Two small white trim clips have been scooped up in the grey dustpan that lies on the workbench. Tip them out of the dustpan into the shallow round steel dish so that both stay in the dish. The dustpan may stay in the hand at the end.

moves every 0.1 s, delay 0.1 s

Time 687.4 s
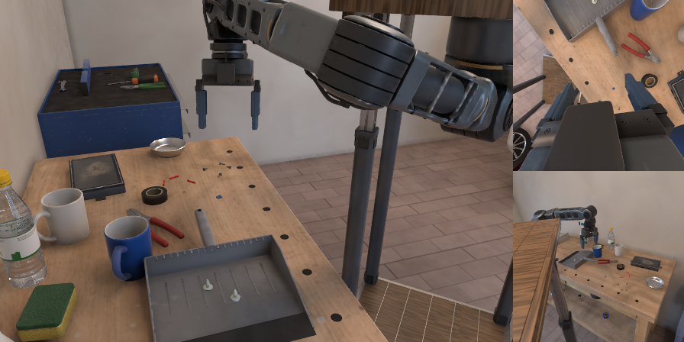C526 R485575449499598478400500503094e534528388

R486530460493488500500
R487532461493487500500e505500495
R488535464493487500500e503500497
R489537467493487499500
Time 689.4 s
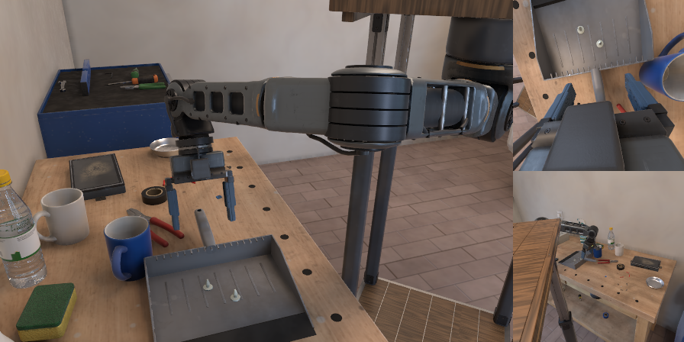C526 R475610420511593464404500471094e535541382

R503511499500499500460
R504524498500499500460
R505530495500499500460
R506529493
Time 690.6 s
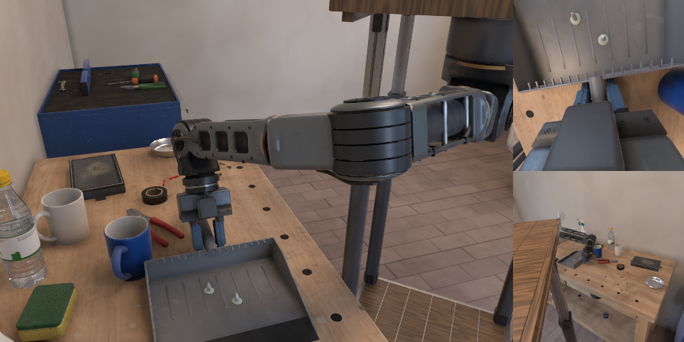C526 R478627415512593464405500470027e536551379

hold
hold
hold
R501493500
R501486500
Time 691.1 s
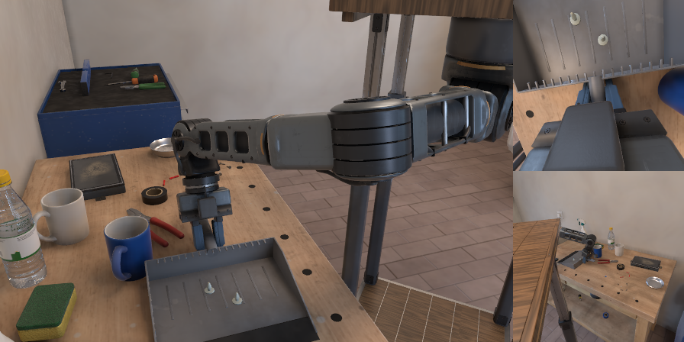C526 R478627415512593464405500470026e536551379

R502474499
R503466498
R504461497
R504463497
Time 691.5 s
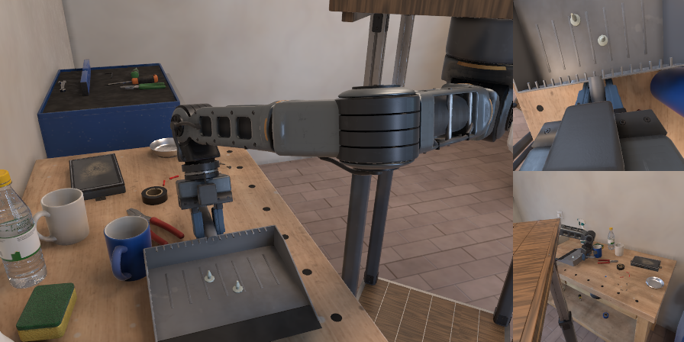C526 R478618415511593465405500469026e538545378

R503471499
R502482500499500500500
R501490500
hold
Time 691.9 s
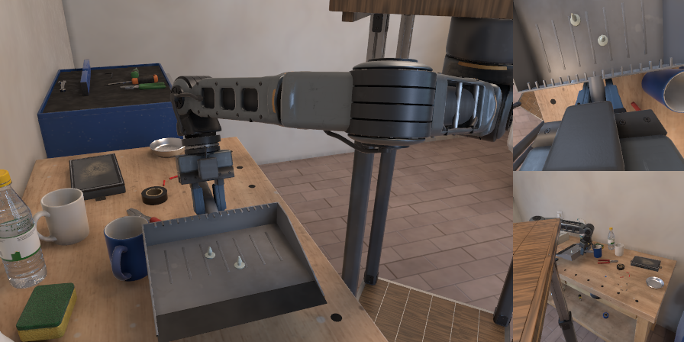C526 R479606414511593465405500470026e541538378

hold
hold
R502492501498500500500
R502486503
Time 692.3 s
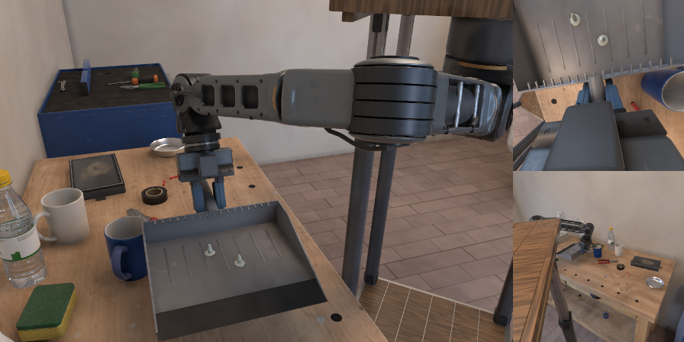C526 R480605414511593465405500470026e541538378

R502479512498502501500
R501477522497504502500
R501478535494507504500
R500482545492509506500
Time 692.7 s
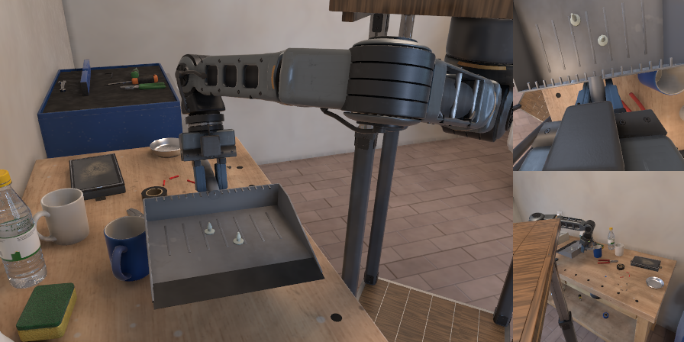C526 R480598421507592461404497474026e540533380

R499486550491511507500
R498490551491513507500e477492533
R498491552492514507500
R499491553494515507500
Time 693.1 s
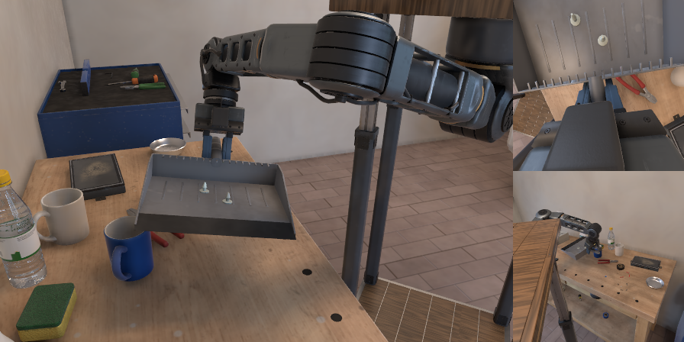C526 R479593442490586450402484493026e531527393

R499491553497516508500
R499492552500516508500
R499493553500516506500
R499495555500517504500
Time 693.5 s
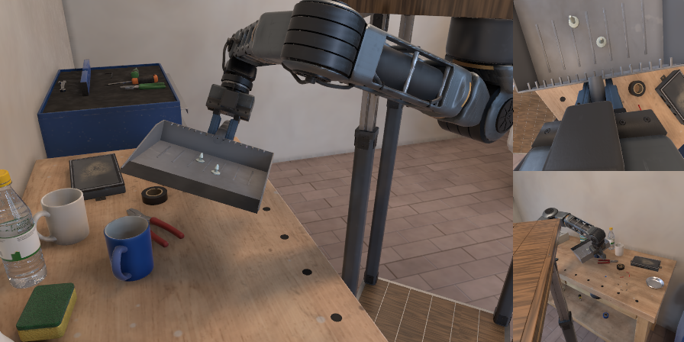C526 R477590465469582453405473517026e523525407

R500496555500517503500
R500496553501517503500
R500496553501518503500
R501497553501518503500
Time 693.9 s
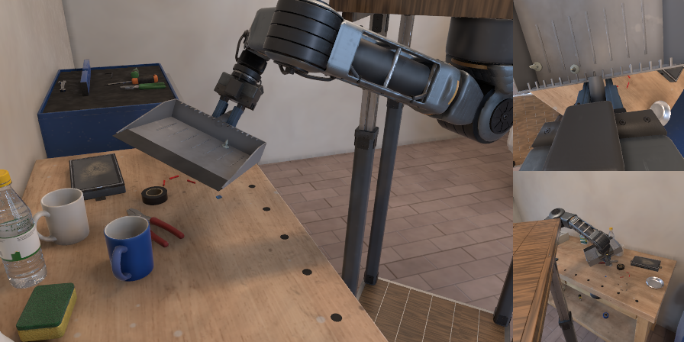C526 R476589489454581464414469540026e518525421

R501497554501517504500
R500497554502517504500
R501497554502517503500
R502497554503517502500
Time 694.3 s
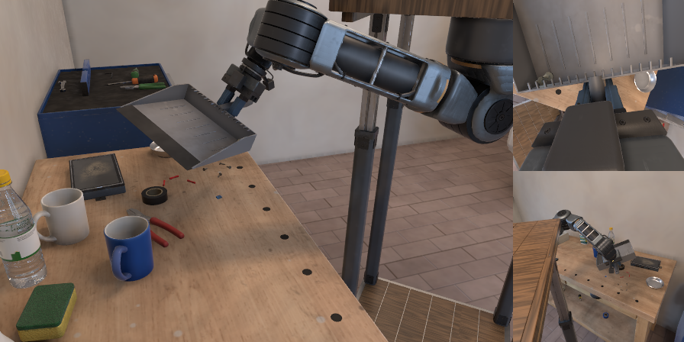C526 R476589512443580481429464561026e514526434

R502498555505517501500
R502498556506516499500
R503498556507515497500
R503498555508515496500
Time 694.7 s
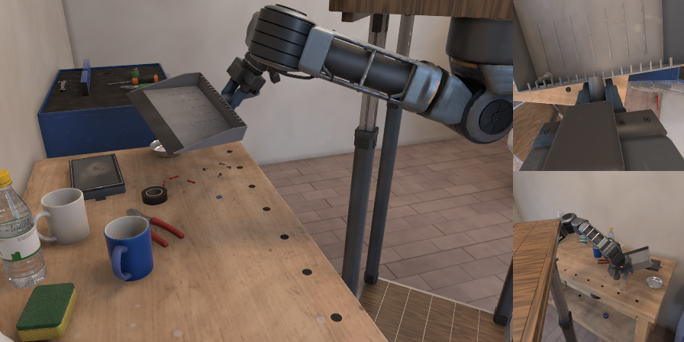C526 R476589537442581502446459574026e511530445

R503495555508514496500
R504492555507513495500e496517526
R504492555506512494500
R504495554504511494500
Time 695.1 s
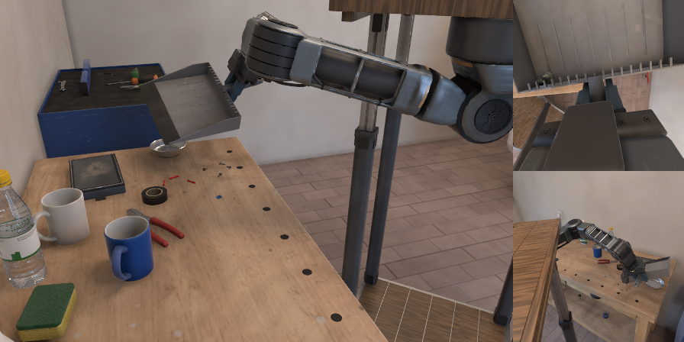C526 R477588561452585523459455579026e509537456

R504501550502509495500
R503507544502507497500
R502514533501505499500
R502516522500503500500
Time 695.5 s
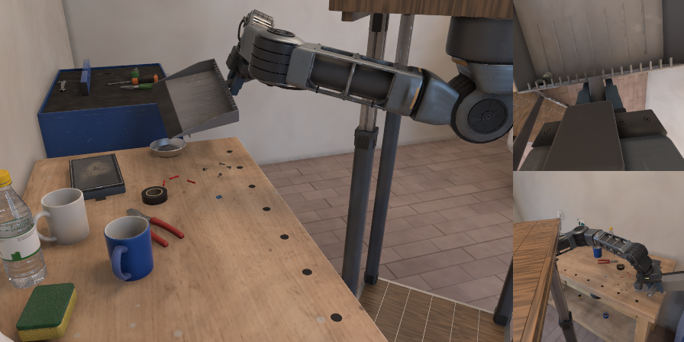C526 R478590582462587532466455582026e510543472

R501514512
R501509504
R501504500500500501500
hold
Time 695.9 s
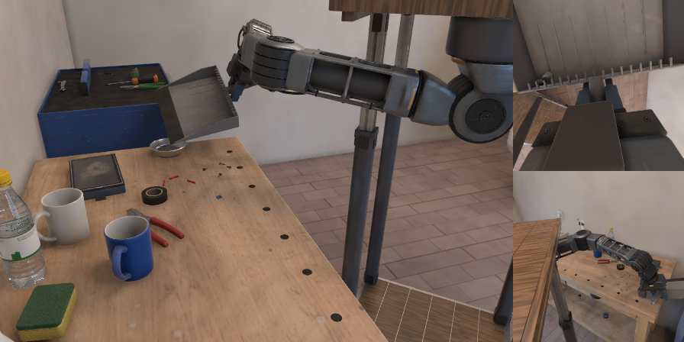C526 R479596586463587533467455583026e510547478

hold
R501497501500500502500
hold
R502497500
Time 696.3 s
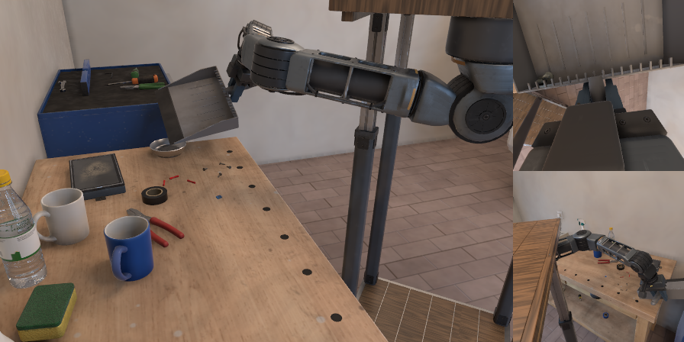C526 R478596586463587533468454583026e510548478

R501496500500500500500
R496488501502501497500
R492481502503501494500
R491483501502500493500
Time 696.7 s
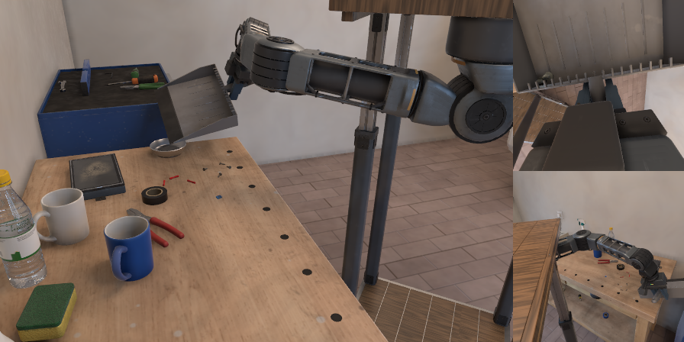C526 R477593587467587535467454582026e510548477

R493490500500500493500
R494494499500501494500
R496495499500501496500
R498496500500500498500
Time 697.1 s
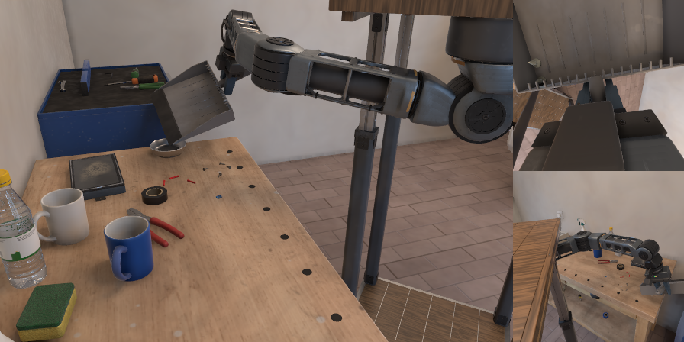C526 R473590586478590537462457582026e510548479

R499497500500500499500
R499497500500500499500
R499497500
R500497500500500500500
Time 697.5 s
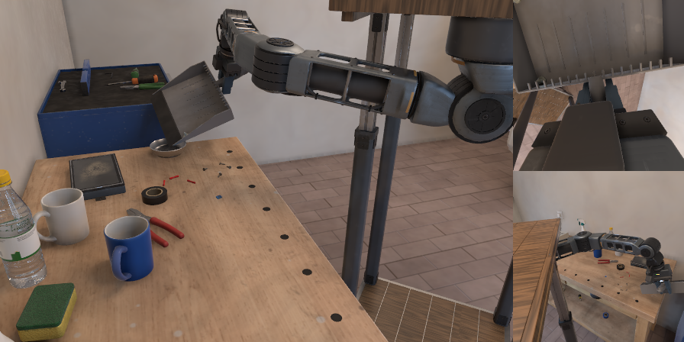C526 R472589586481591537461458582026e511549480

R500497499500500500500
R499497499500500499500
R499498500
R500498500500500500500
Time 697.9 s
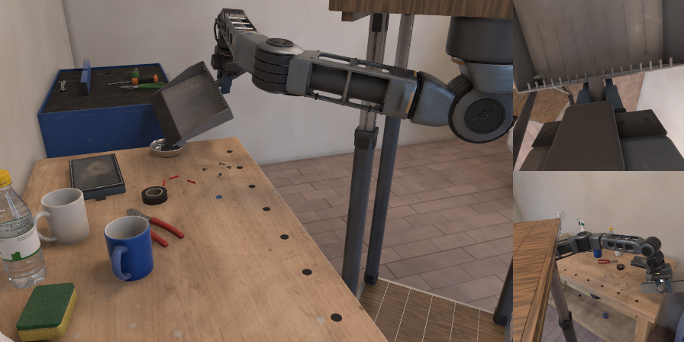C526 R472589586483591537460459582026e511549480

R500497500500500500500
R499496500500500499500
hold
R500496500500500500500
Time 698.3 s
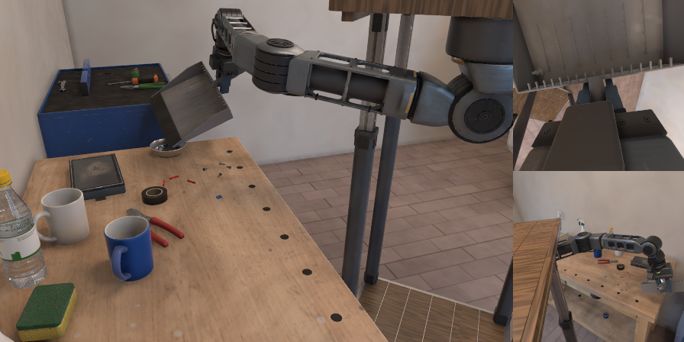C526 R471589586485591538459459582026e511549480

R500496500501500500500
R499496500
R500497500500500500500
R500497500500500499500
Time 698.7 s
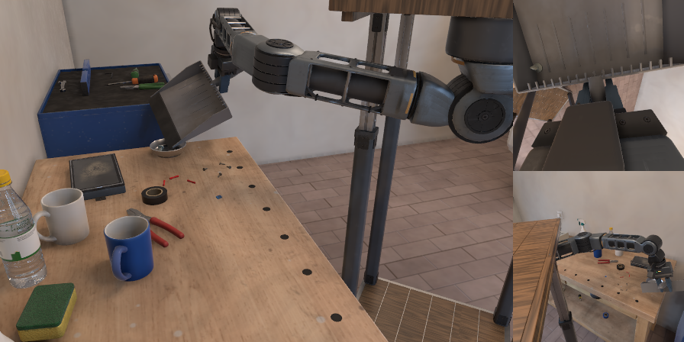C526 R470588586485591538459459582026e511550480

R500496500
R499496500500500500500
R499496500500500500500
R499497499500500499500
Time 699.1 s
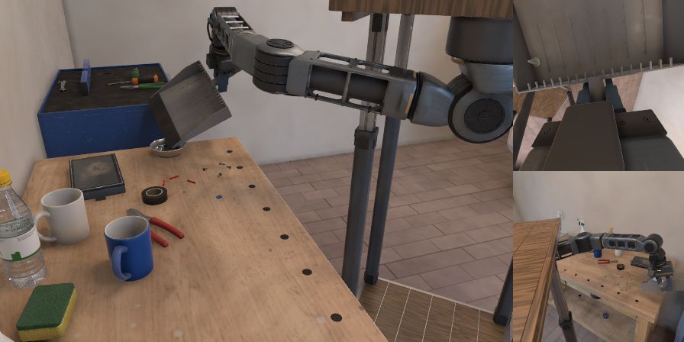C526 R470588586487591539458460581026e511550481

R500496499
R500496500500500500500
R500495501500500500500
R500496500
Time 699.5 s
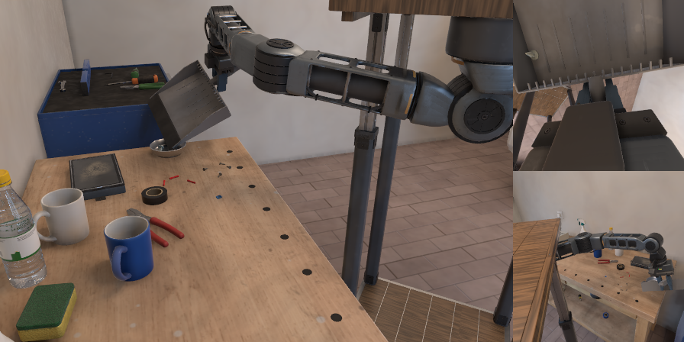C526 R469587585489591539457460581026e511550481

R500496500501500500500
R499496500501500499500
R499495500
R499495500500500499500
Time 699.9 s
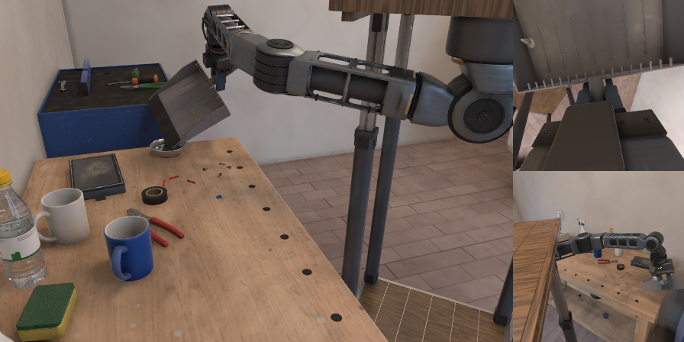C526 R468586585491591540457460581026e511550482

R498494499500500499500
R496493498501500498500
R495491498501500497500
R494491498501499496500
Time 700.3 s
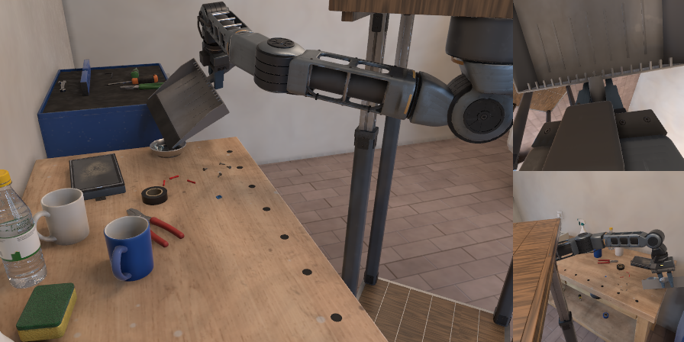C526 R466584584495591541455461581026e511549483

R494490499501499496500
R496493499501500498500
hold
hold
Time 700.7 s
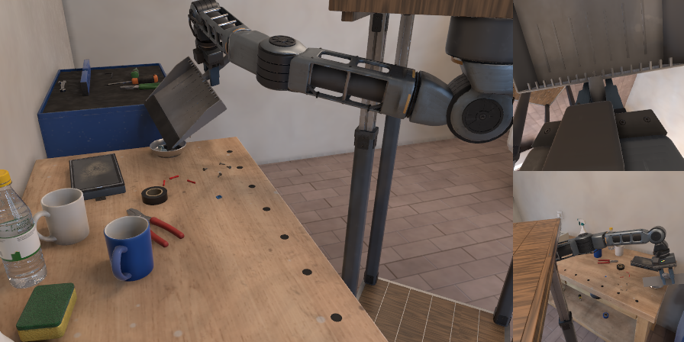C526 R464582584500590543453462580026e513549486

hold
R501497500
hold
hold
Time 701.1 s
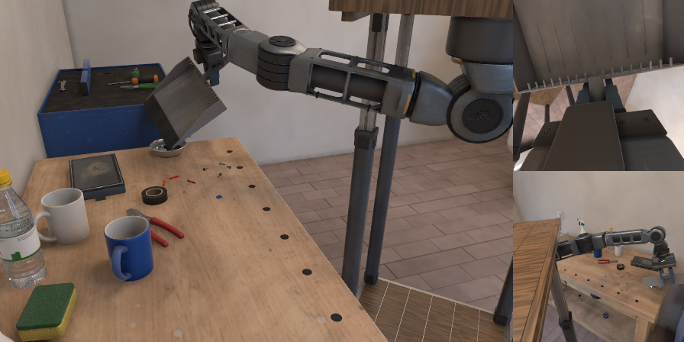C526 R464582584500590543453462580026e513549486

hold
R504497502498501502500
R508497505496501504500
R513496508493502506500
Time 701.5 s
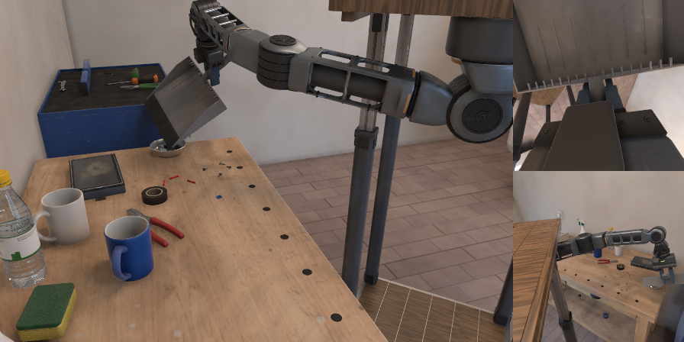C526 R465582584499591541454463581026e513549486

R517495510491503508500
R519495511489503510500
R520497511489504510500
R519497509490504509500
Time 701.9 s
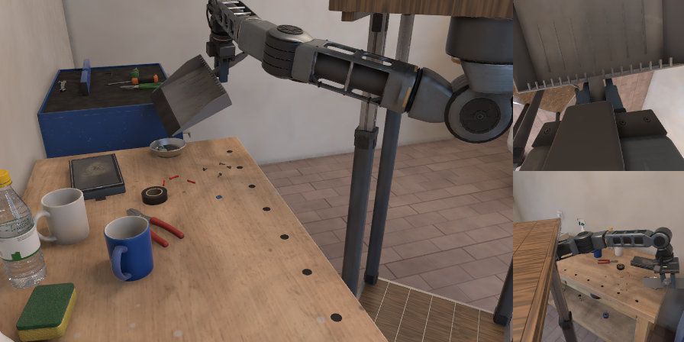C526 R472581588489596527461470587026e516544492

R516498507491503508500
R513498505493502506500
R509498503495501504500
hold
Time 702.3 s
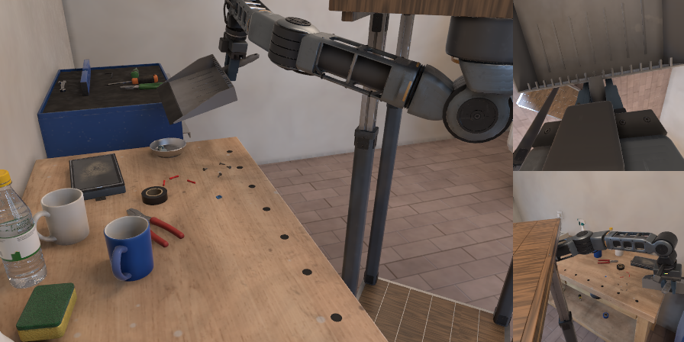C526 R478581591481597516467478592026e520541499

R502498501
hold
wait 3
R502498500
hold
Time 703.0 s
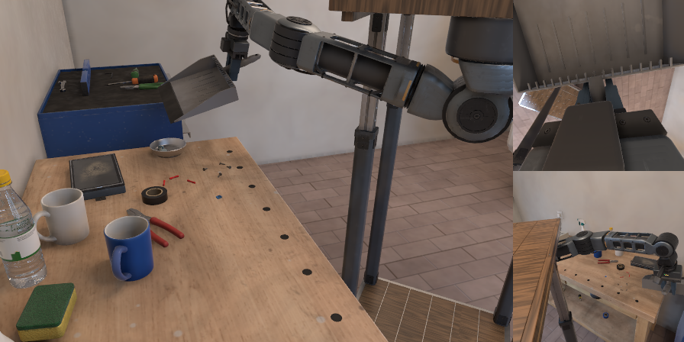C526 R478581591480597516467479592026e521540500

hold
R501498500
hold
R501498500499500502500
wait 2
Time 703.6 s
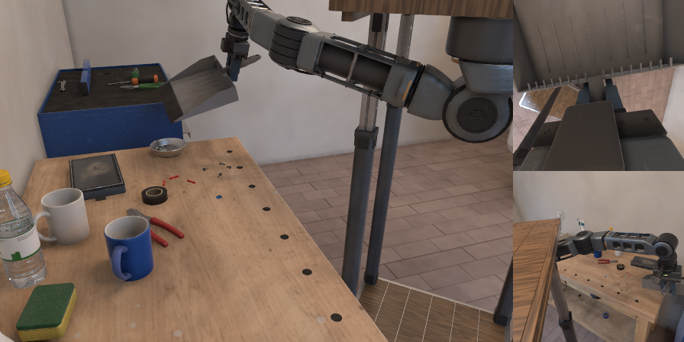C526 R478582591480597515467479592026e521540499

hold
hold
hold
hold
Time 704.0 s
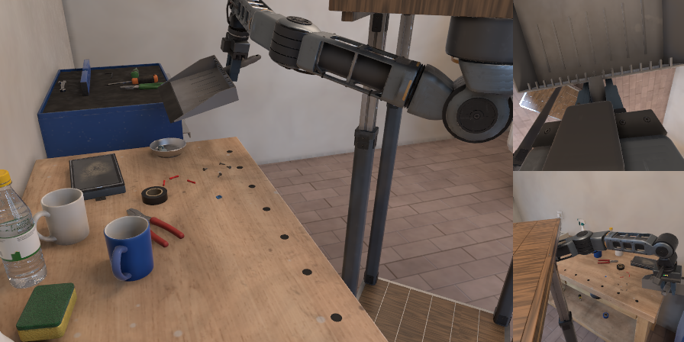C526 R478582591480597515467479592026e521540500

hold
hold
hold
hold
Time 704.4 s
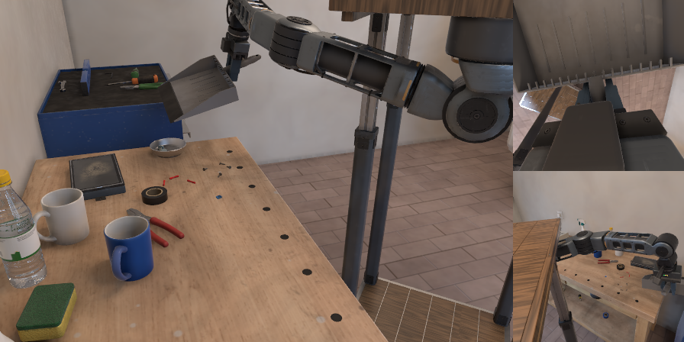C526 R478582591480597515467479592026e521540500

done
